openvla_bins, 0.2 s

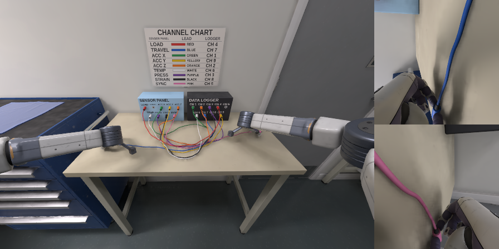R 405 45 708, 74 58 33, 7 -56 83, 3, tips 17 33 106, 18 60 108, 6 44 74, -10 40 66, -21 39 59. L -409 100 625, -74 54 39, -2 56 -83, 3, tips 17 -33 107, 18 -59 108, 7 -43 74, -10 -40 66, -21 -39 59. Base. Head 0 34. Camera 432, 0 -83 -55

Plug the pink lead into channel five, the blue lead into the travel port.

128 128 128 128 128 128 4 129 130 126 129 127 126 128 128 127 128 128 127 128 128 127 128 128 128 128 128 128 2 129 127 126 129 130 126 128 128 127 128 128 127 128 128 128 128 128 128 128 128
